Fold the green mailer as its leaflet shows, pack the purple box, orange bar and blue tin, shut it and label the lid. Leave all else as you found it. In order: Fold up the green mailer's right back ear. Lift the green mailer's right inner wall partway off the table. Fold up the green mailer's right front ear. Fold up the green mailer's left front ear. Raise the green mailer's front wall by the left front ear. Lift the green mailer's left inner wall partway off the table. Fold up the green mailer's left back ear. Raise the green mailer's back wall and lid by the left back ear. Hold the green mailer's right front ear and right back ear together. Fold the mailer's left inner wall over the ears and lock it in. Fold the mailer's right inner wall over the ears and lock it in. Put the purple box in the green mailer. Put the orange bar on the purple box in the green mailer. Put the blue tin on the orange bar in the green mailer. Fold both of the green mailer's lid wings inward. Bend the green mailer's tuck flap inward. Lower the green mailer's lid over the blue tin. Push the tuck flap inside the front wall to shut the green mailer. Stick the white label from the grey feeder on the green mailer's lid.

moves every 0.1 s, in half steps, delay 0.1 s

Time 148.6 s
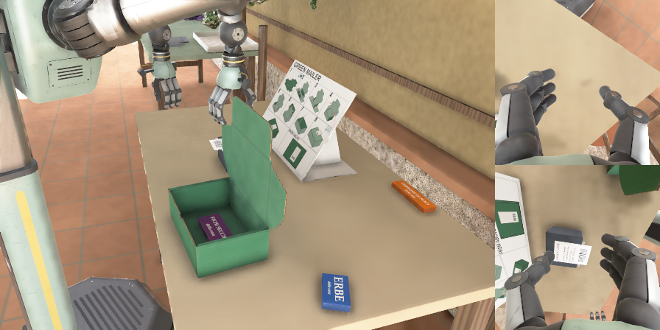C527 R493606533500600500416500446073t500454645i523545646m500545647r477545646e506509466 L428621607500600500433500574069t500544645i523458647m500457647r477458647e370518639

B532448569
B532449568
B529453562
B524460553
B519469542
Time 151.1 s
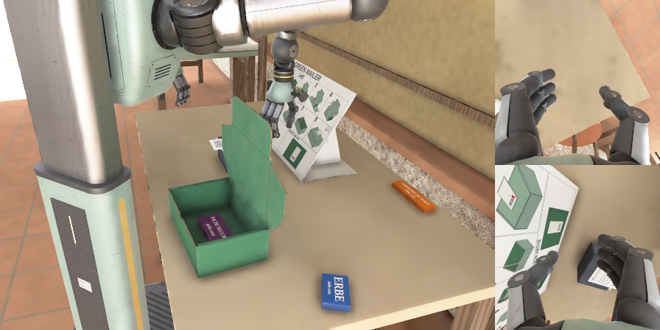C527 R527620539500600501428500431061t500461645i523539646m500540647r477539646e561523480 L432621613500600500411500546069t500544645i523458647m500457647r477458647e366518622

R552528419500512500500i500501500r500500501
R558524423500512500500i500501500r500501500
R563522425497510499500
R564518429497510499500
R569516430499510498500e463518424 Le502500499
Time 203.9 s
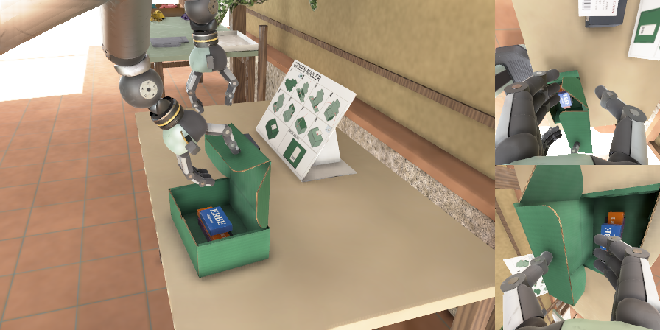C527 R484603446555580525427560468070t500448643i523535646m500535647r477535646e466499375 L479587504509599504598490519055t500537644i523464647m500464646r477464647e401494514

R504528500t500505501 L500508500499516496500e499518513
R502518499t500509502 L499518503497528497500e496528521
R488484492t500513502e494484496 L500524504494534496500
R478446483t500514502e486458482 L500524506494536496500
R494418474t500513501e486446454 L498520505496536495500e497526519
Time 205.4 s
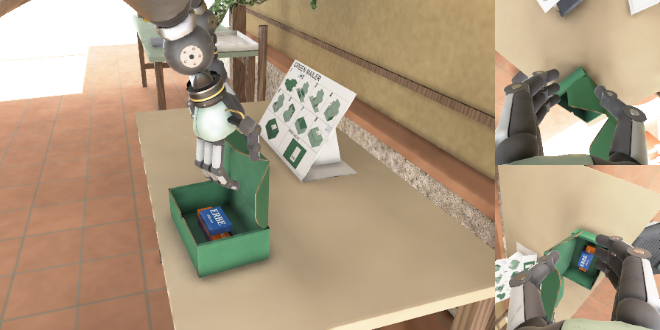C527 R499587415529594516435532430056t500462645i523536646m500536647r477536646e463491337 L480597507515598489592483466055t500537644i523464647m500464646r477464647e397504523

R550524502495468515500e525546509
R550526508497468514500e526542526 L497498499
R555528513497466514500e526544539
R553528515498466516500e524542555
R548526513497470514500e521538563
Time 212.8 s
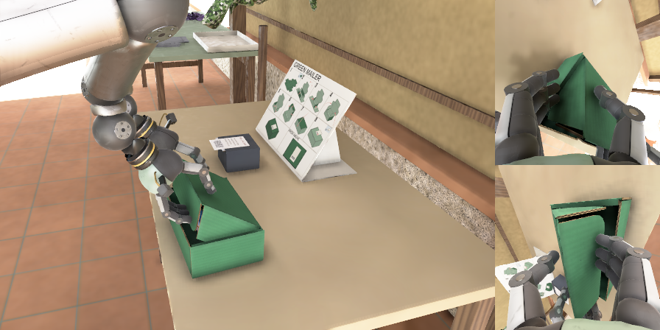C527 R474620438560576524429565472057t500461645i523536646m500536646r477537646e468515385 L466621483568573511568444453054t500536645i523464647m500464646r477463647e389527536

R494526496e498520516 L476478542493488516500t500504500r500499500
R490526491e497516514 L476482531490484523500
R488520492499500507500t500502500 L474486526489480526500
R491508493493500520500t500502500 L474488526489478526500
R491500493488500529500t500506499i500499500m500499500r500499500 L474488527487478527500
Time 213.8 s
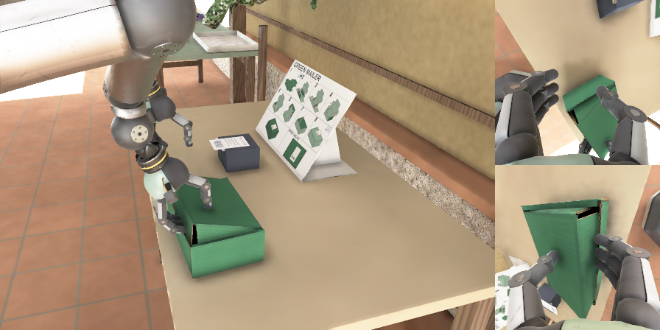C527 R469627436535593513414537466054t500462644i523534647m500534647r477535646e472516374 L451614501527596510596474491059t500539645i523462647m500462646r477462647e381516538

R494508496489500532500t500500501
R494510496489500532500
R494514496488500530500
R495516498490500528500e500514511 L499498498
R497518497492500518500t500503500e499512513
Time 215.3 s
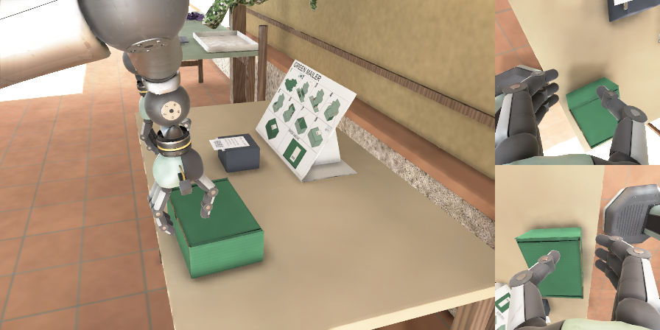C527 R471614415508600504408509463056t500462645i523536646m500536647r477536646e472508348 L450614501524596510597476493059t500539645i523462647m500462646r477462647e381516538

hold
hold
hold
hold
R499498496 L498496494
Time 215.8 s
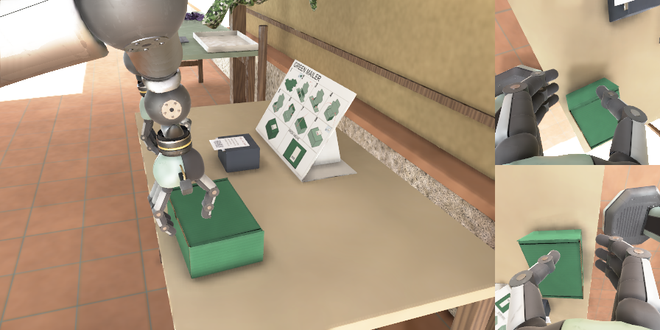C527 R471614416508600503408509463056t500462645i523536646m500536647r477536646e472508349 L450614501524597510597476493059t500539645i523462647m500462646r477462647e381516538

L498496494
hold
hold
L506506532497494488500t500499500i500501500m500501500r500501500
L516514567497488475500t500496500i500504500m500504500r500504500e436530534
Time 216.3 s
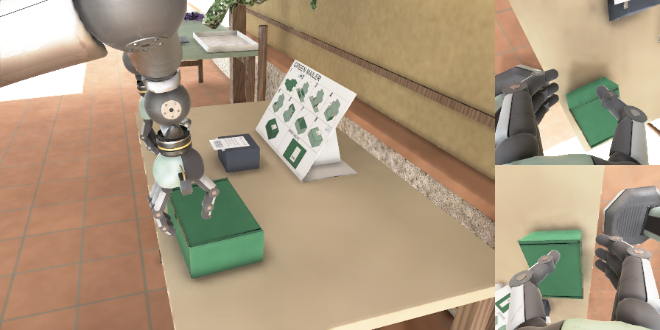C527 R471614415508600503408509463056t500462645i523536646m500536647r477536646e472508348 L451614501525596509597475493059t500539645i523462647m500462646r477462647e379517539

L519518585494484470500t500492500i500508500m500507500r500508500e423534535
L521518584494484470500t500490500i500510500m500510500r500510500
L521518580496484469500t500497500i500502500m500501500r500502500
L523518579498484468500t500487497i500507499m500507499r500507499
L521518575499484470500t500498500i500502500m500502500r500503500
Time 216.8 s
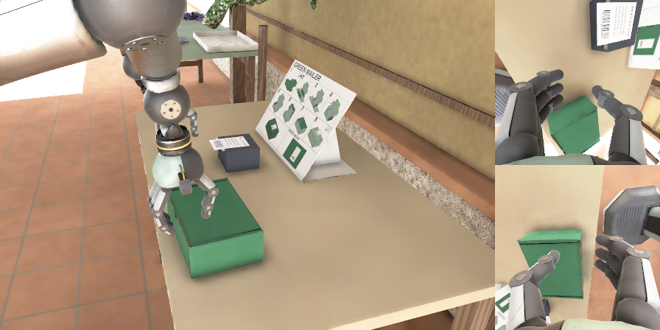C527 R471614415508600503408509463056t500462645i523536646m500536647r477536646e472508348 L457619524549587511586450508045t500532645i523470647m500469646r477469647e359527547

L522518577501484470500t500497500i500504500m500505500r500505500
L522516577501486470500t500493499i500504499m500504499r500504499
L519516574502486471500t500482495i500510498m500509498r500509498
L510508546501490480500t500501500i500500501m500499500r500501500
L503500512t500505502i500498501m500498501r500498501
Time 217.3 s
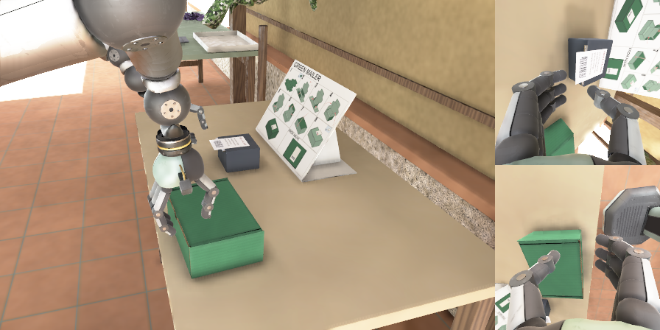C527 R471614415508600503408509463056t500462645i523536646m500536647r477536646e472508348 L463623544566573519570432519028t500522643i523476646m500476645r477476646e350534548

hold
L500498496m500499501
L503502497
L518520497
L536538499500498500500
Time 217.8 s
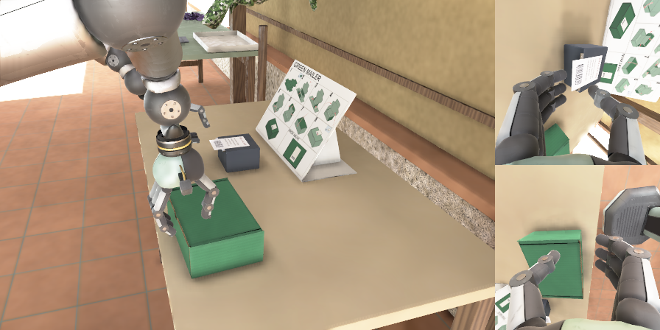C527 R471614415508600503408509463056t500462645i523536646m500536647r477536646e472508348 L464624546568571520568429520034t500526645i523475647m500474647r477475647e349535548

L538540502
L531532503
R499498496 L523524504
L519520503
L511510500
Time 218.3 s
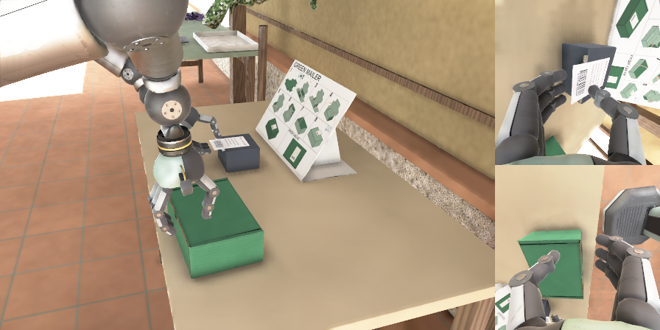C527 R471614415508600503407508463056t500462645i523536646m500536647r477536646e472508348 L473634547568571520568429520034t500526645i523475647m500474647r477475647e361539546

hold
L499498498
Lt500498500i500502500m500502500r500502500
Lt500495500i500505500m500505500r500505500
Lt500495500m500505500r500505500
Lt500495500i500505500m500505500r500505500
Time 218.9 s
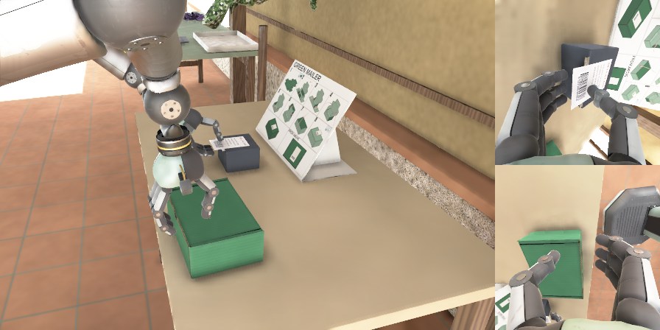C527 R471614415508600503408509463056t500462645i523536646m500536647r477536646e472508348 L474636547568571520568429520029t500524645i523477647m500477647r477477647e363540546

Lt500495500i500505500m500505500r500505500
Lt500495500i500505500m500505500r500505500
Lt500495500i500505500m500505500r500505500
Lt500495500i500505500m500505500r500505500
Lt500495500i500505500m500505500r500505500
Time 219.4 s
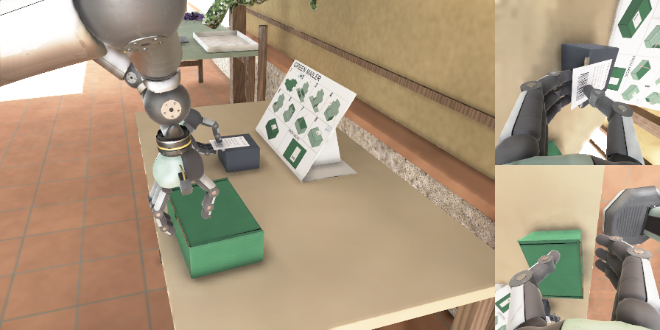C527 R471614415508600503408509463056t500462645i523536646m500536647r477536646e472508348 L474636547568571520568429520015t500517645i523484647m500484647r477484647e363540546

Lt500495500i500505500m500505500r500505500
Lt500495500i500505500m500505500r500505500
Lt500495500i500505500m500505500r500505500
Lt500495500i500505500m500505500r500506500
Lt500500499i500505500m500501500r500505500
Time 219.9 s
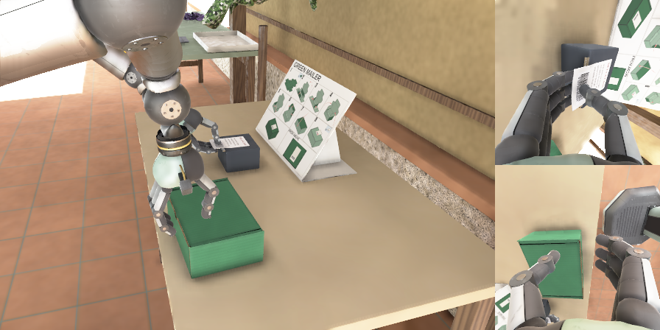C527 R471614415508600503408509463056t500462645i523536646m500536647r477536646e472508348 L474635547568571520568429520004t500512645i523491647m500490647r477491647e363540546

Lt500494497i500502498m500504498r500502498
Lt500489494i500504497m500507496r500504497
Lt500484493i500505497m500509496r500505497
L499496498t500486494
L499496498t500489495m500509496
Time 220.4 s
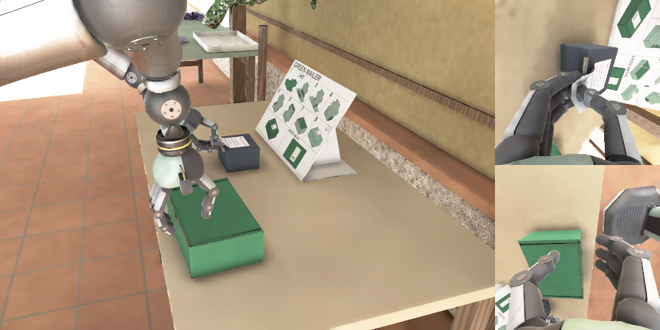C527 R471614415508600503408509463056t500462645i523536646m500536647r477536646e472508348 L474635547568570520567429520000t500507643i523497644m500491647r477498644e363540546

L499496498i500502499m500512495r500502499
L499494498r500502499
L501494497500498500500
L502494499i500501500m500513495
L502492499t500492497
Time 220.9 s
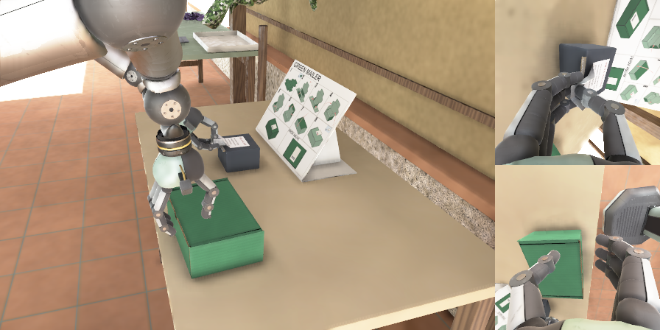C527 R471614415508600503408509463056t500462645i523536646m500536647r477536646e472508348 L475634547568571521567429521000t500504642i523500643m500491647r477500643e363540546

L502492499t500493497m500513494
L502492499i500501500
L502494499t500493497m500514494r500501500
hold
hold
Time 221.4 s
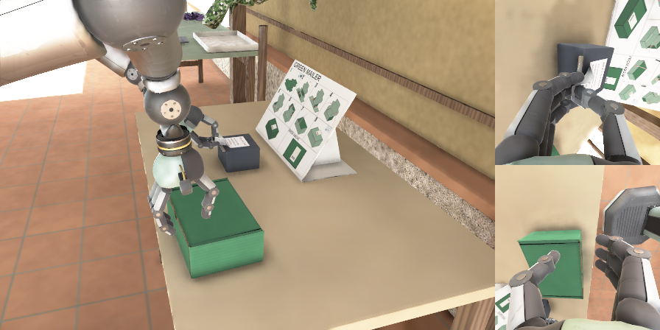C527 R471614415508600503408509463056t500462645i523536646m500536647r477536646e472508348 L475633547568571521567429521000t500504642i523500643m500491647r477501643e363539546

L512482502i500501500
L521468504
L526460507m500515494
L524464506r500501500
L524460506
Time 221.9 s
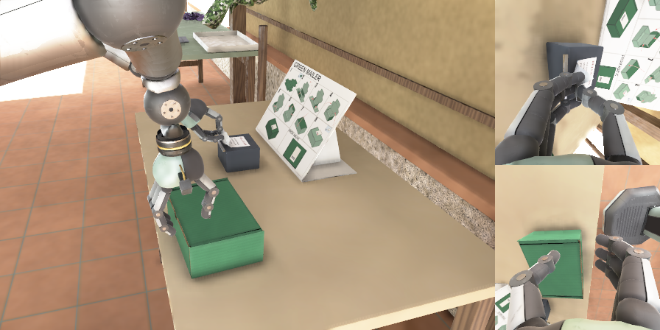C527 R471614415508600503408509463056t500462645i523536646m500536647r477536646e472508348 L479627549567571521568429521000t500505643i523501643m500490647r477501643e365538546

L526456507t500490496i500501500m500514495e522478496
L524456506
L523454504t500492496m500514493
L521452504t500492496m500516492r500501499
L519450503
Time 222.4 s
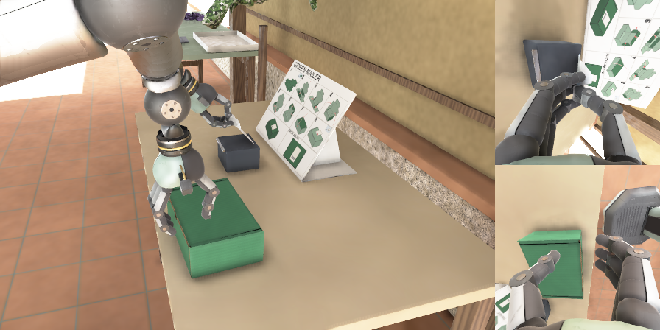C527 R471614415508600503407509463056t500462645i523536646m500536647r477536646e472508348 L486616551568570521567429521000t500503643i523502643m500491647r477502643e368532545

L516446502
L512444502
L506462500
L499486498
L499496498
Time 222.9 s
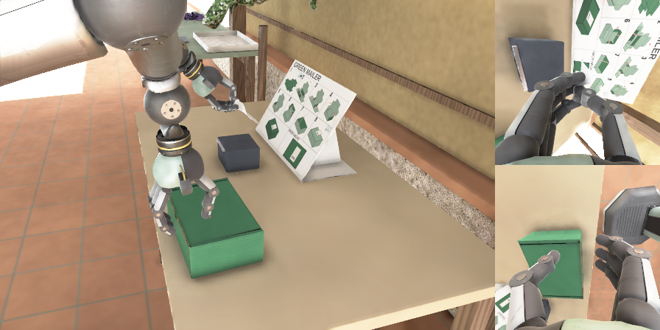C527 R471614415508600503408509463056t500462645i523536646m500536647r477536646e472508348 L489605552568571521567429521000t500503643i523502643m500491647r477503642e369528545

Li500501500m500517492r500500501
hold
hold
hold
L499498498
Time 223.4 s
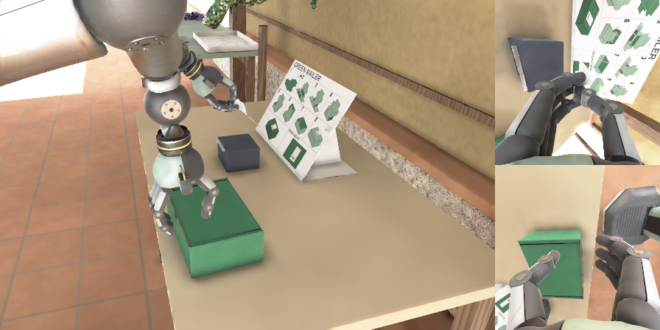C527 R471614415508600503408509463056t500462645i523536646m500536647r477536646e472508348 L489604552568571521567429521000t500504643i523503643m500491647r477503643e369528544

hold
Lt500493497m500518492r500501500
hold
hold
R535502512501500497500t500498500i500502500m500502500r500502500e501500513 L493500451
R571504528502502495500e503506523 L486502406
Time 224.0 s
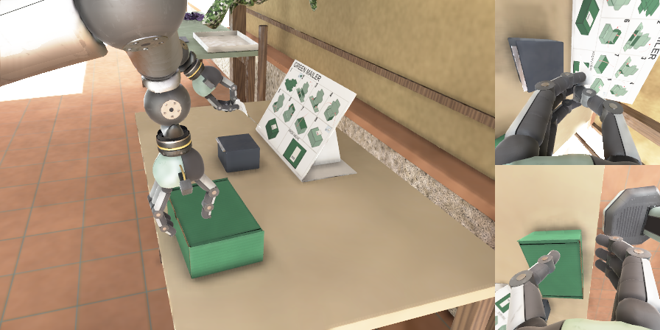C527 R474614417509600503408509463057t500462645i523536646m500536647r477537646e472508349 L489605548568571521567429521000t500504644i523503643m500492648r477503643e369528544

R586504532502502495500e503510529 L486504389501498502500t500492497m500519491
R586506532504502494500e503512533 L486506389501496502500
R586504532503502492500 L484504390
R584504531501500493500 L483504393500498500500e545494482
R582504534501500493500 L485504392e555490476
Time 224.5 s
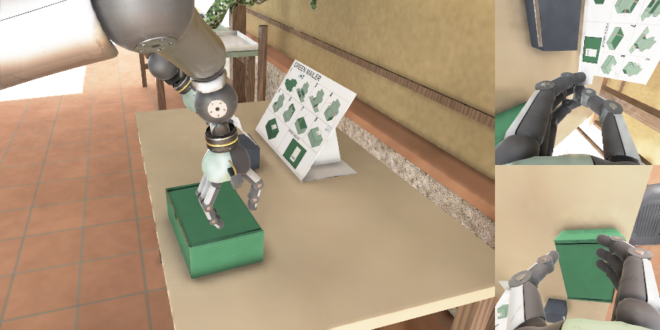C527 R498616426513599505408514465059t500461645i523538646m500538647r477538646e473510358 L485606519567571522567429522000t500504644i523503643m500492648r477503643e377527542

R576504530504502494500 L485504392500498500500
R548500518 L485506392
R517500504501500497500 L485504392500498500500
R499498498 L483504393i500501500m500520490r500501500
L482504391501496502500e591500431
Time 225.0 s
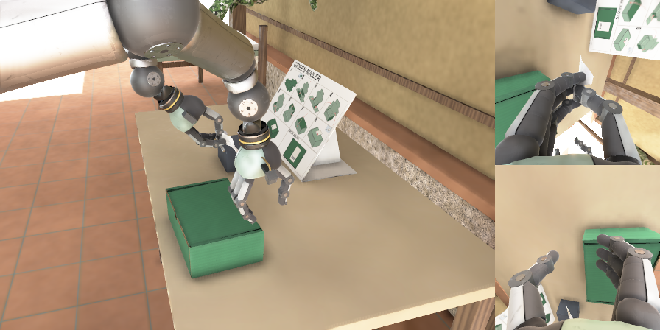C527 R509617431516599506408517466059t500461645i523538646m500538647r477538646e473513364 L482608493567570523566429523000t500504644i523503643m500492648r477503643e391526534

L485504392e594494417
L488504393e590484406
L486506394500498500500e588462385
L483502393500496500500e582442364
R497498497 L482504395e566442353
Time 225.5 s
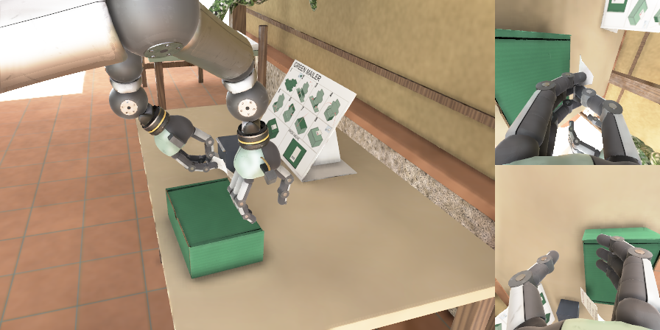C527 R509616431516598506408517466059t500461645i523538646m500538647r477538646e473513364 L478610463567571524566429524000t500504644i523504643m500492648r477504643e415522510

L484504401500496500500e547448359
L489502440e523472411
hold
hold
hold
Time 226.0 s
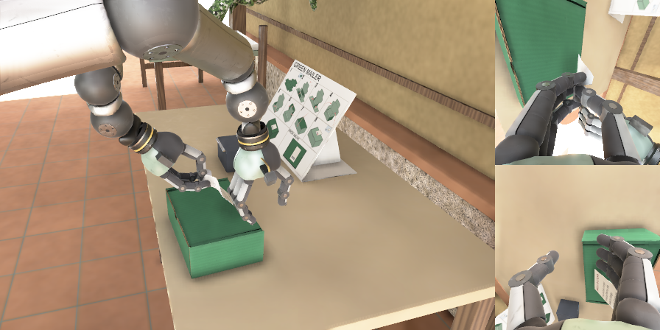C527 R509616430516598506408517466059t500461645i523538646m500538647r477538646e473513364 L476610447566570526566429526000t500504644i523504643m500492648r477504643e426511482

L497498499
hold
R494500511 L497510497
R486502540 L497530499500502500500
R479502562 L496542500
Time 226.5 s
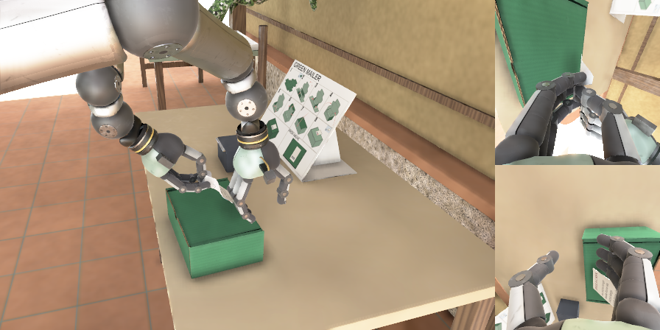C527 R508617432516598506408517466059t500461645i523538646m500538647r477538646e473513364 L476612446566571525566429525000t500504644i523504643m500492648r477504643e426512482

R479502566 L489538500
R478502563500498500500 L485534495
R477502561 L482530492
R476504559 L482528492
R473510552 L480528493
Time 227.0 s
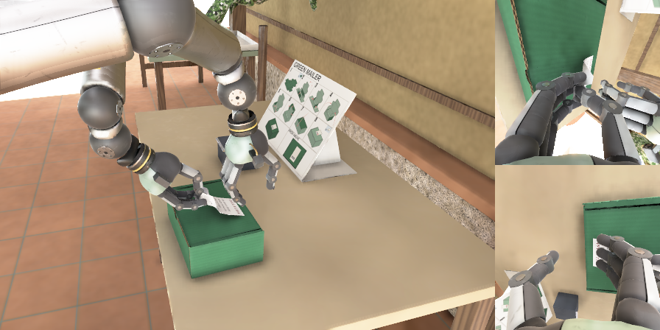C527 R502618451516599506408517465059t500461645i523538646m500538647r477538646e469517382 L472624445566571525566429525000t500504644i523504643m500492648r477504643e429521479

R474518532 L486520497
R474526510501498497500 L493508499
R477532496e501514504
R484530491500500500500
R491526495
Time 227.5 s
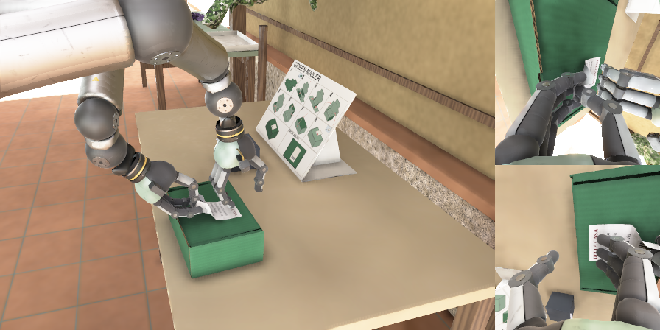C527 R497625455517598506408518464059t500461645i523538646m500538647r477538646e468520386 L471626445566571525566429525000t500504644i523504643m500492648r477504643e429523477

R495522498
R497518499
R497516499
R497518499
Rr500501501 L497500499
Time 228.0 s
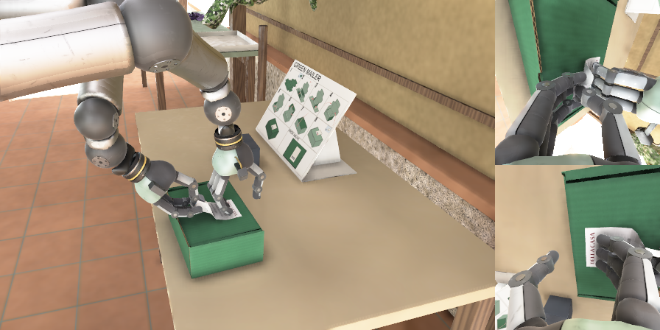C527 R496629455516599506408517464058t500461645i523537646m500537646r477537646e468523387 L471626445566570525566429525000t500504644i523504643m500492648r477504643e429523477

Rm500502501
Ri500502501
Rr500502502
Rm500503502 Lt500496498m500511495
Ri500503502 L500498500t500499500m500501500
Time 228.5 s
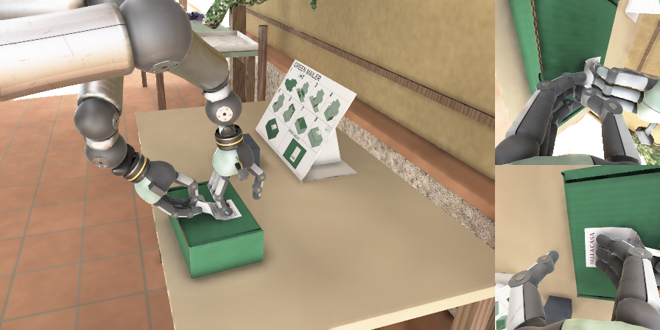C527 R496629455515599506408516464058t500461645i523537646m500537646r477537646e468523387 L471626445566571525566429525000t500504644i523504643m500492648r477504643e429524478

Rr500503502 Lt500501500i500499500m500499500r500499500
Lt500501500
Ri500504501m500504501r500503501 Lt500502500i500498500m500499499r500498500
Lt500502500i500498500r500498500
Lt500506500i500494501m500495499r500494501
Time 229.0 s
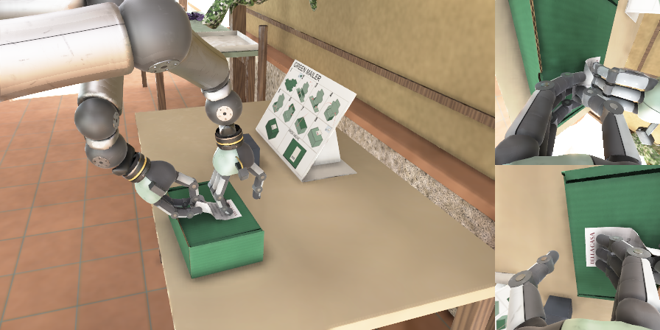C527 R496628455515599506408516464059t500461645i523537647m500537647r477537647e468523387 L471626445566571525566429525000t500506644i523502643m500490648r477503643e429524478

R497518499r500504501 Lt500509500i500487502m500492499r500487502
Lt500512500i500484502m500489498r500483502
Rm500504501 Lt500511500i500484502m500488498r500484502
Ri500504501 Lm500489498
Ri500504501 Li500494501r500494501
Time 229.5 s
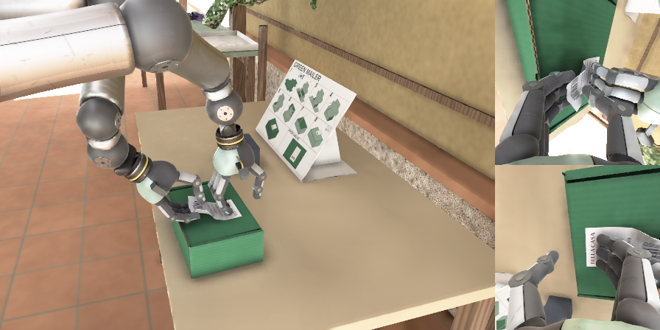C527 R497628455514599506408516464059t500461645i523538647m500538647r477538647e468523387 L472626445567570525566429525021t500519645i523484646m500479646r477484646e429524478

Ri500504500m500504500
hold
hold
Rr500503501 Lm500497500
Rm500504501 Lm500498500
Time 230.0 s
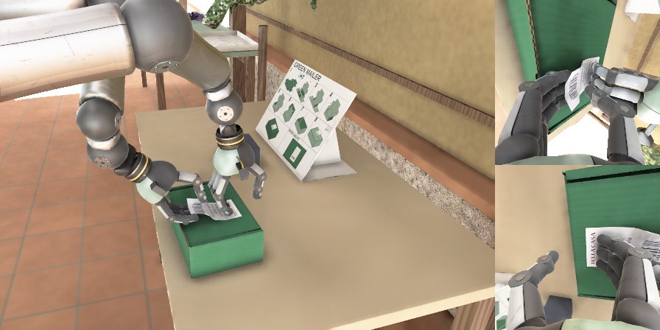C527 R497628455515599506408516464059t500461645i523538646m500538646r477538646e468523387 L472626445567570525566429525026t500521645i523482646m500477646r477482646e429524478

Lm500499500
L488498496497500508500
Ri500504501 L476496494494500522500m500500501e490478530
L465494493488500530500m500499500
L460492492487502531500m500500501
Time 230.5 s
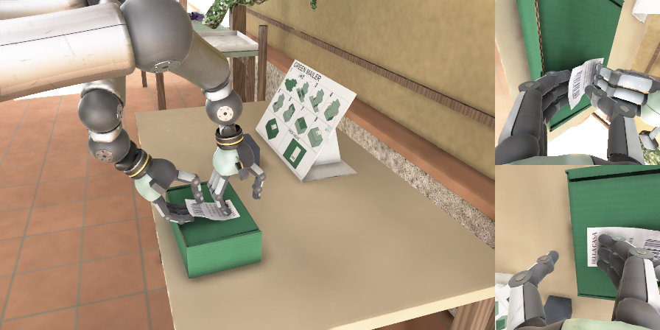C527 R496628455514599506408516464061t500461645i523540646m500540646r477539647e468523387 L467626444557579522574439528026t500521644i523482646m500477646r477482646e428520482

L465490494488500529500m500503500
Ri500502501m500502501 L465490494491500525500m500504500
Ri500501501 L461488505492500523500
Rr500501501 L458486519492500523500
L455478539493500520500
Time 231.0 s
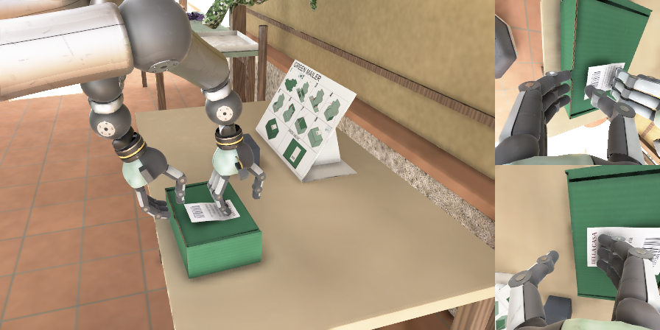C527 R496628455514599506408516464061t500461645i523540647m500539647r477539647e468523387 L458624444539591515585459532022t500521644i523482646m500481646r477482646e424517491

Ri500500501m500501501 L452472564493500516500
L452470579493500516500e436474594
L456470584495500515500e430474588
L459470587496500512500t500504500i500495500m500496500r500495500e422478585
Ri500500501r500501501 L462472588496500510500t500508500i500492500m500492500r500492500e414484582
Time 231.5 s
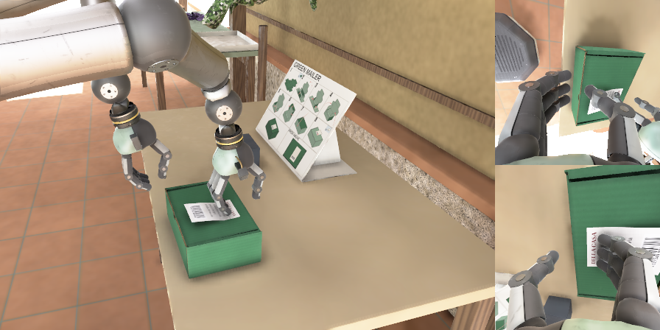C527 R496628455514599506408515464060t500461645i523539647m500539647r477539647e468523387 L444615465524597509591474534023t500521645i523481646m500480646r477481646e405510518

Ri500499501m500501501 L469474590497500508500t500511500i500489500m500490500r500489500e412488572
L474474592499500507500m500492500
L474476592499500507500m500495500
L474476592499500507500
Rm500501501 L482480569i500499500
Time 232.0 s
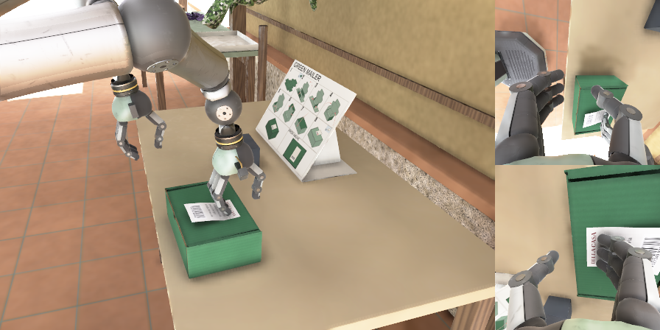C527 R496628455514599506408515464060t500461645i523539647m500538647r477538647e468523387 L436609488518598506592481534043t500531645i523470646m500470646r477470646e385508534

Ri500499500 L492490533
L500498506501498502500
Ri500499500m500501500
hold
L499500498
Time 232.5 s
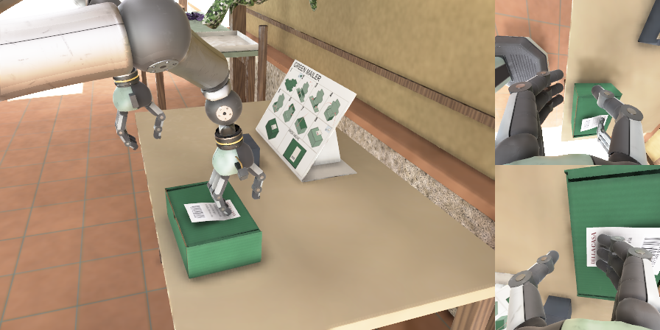C527 R496628455514599506408515464060t500461645i523539647m500538647r477538647e468523387 L435607495516598506592483535044t500532645i523470646m500470646r477470646e376509538

R499514498
R496496500502502495500
R488478498502504495500i500498501m500501501
R477480492i500499500r500501500
R467496487i500500499m500499500r500499499
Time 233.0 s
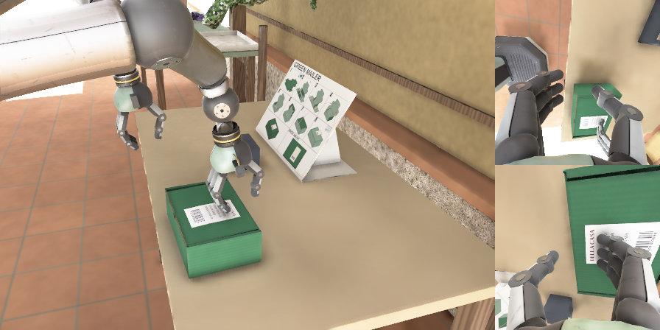C527 R495626455516599506408517466061t500461645i523537647m500539647r477539647e469522386 L435608495516599506592483535044t500532645i523470646m500470646r477470646e376509538

R477514490i500501499
R491520493i500501500
R491498495
R484474491
R471482488
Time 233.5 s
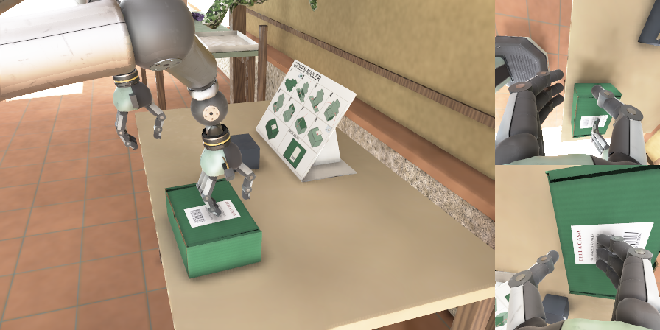C527 R490627453517598506408518466060t500461645i523538647m500538647r477538646e469522384 L435608495516598506592483535044t500532645i523470646m500470646r477470646e376509538

R466504485
R476522488
R491522493e499512509
R491496495e498496505
R484474493e499484496
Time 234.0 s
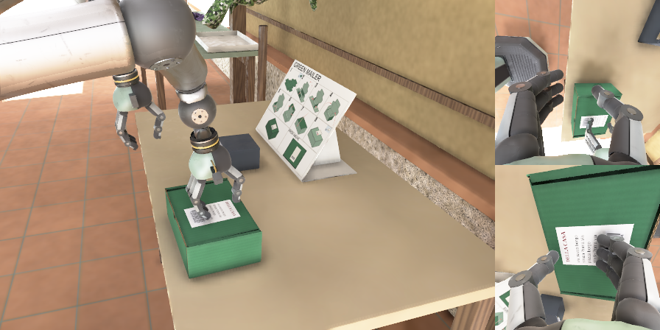C527 R484628451517598506408518466060t500461645i523538647m500538647r477538646e470520382 L435608495516598506592483535044t500532645i523470646m500470646r477470646e376509538

R473482487e500486494
R466504485500500500500e501502497
R476522488
R490522496
R497494499
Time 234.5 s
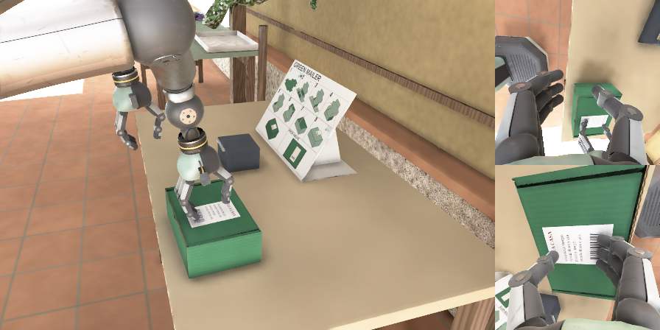C527 R478629449517598506408518466060t500461645i523538647m500538647r477538646e470520381 L434608495516598506592483535044t500532645i523470646m500470646r477470646e376509538

R500464494
R504440473
R505428448
R505420436
R505428436
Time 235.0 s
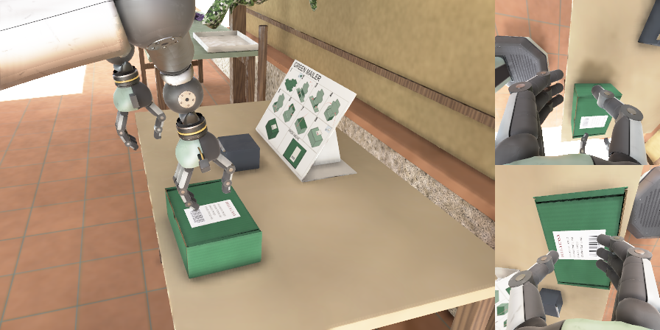C527 R479613440517598506408518466060t500461645i523538647m500538647r477538646e471510369 L435608495516598506592483535044t500532645i523470646m500470646r477470646e376509538

R503454460
R500484485
hold
hold
hold
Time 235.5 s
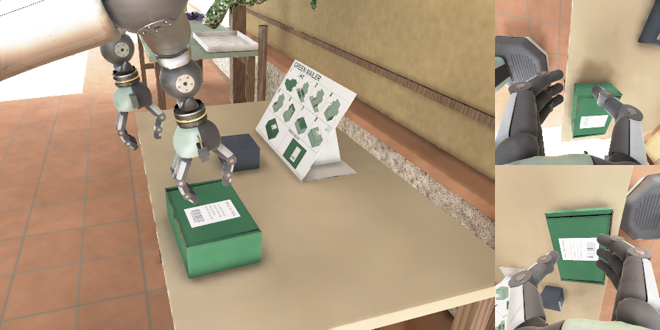C527 R480608435517598506408518466060t500461645i523538647m500538647r477538646e471507363 L435608495516598506592483535044t500532645i523470646m500470646r477470646e376509538

hold
hold
hold
hold
hold
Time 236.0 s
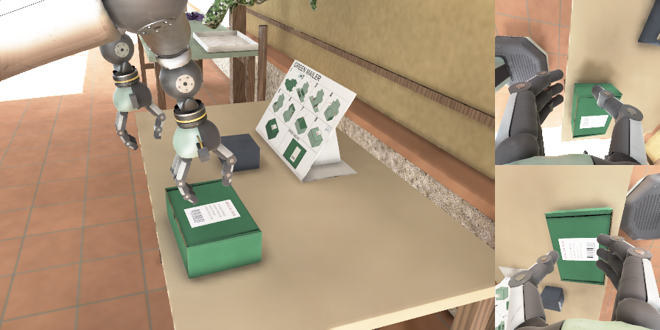C527 R480608435517598506408518466060t500461645i523538647m500538647r477538646e471507364 L435608495516598506592483535044t500532645i523470646m500470646r477470646e376509538

hold
hold
hold
hold
hold
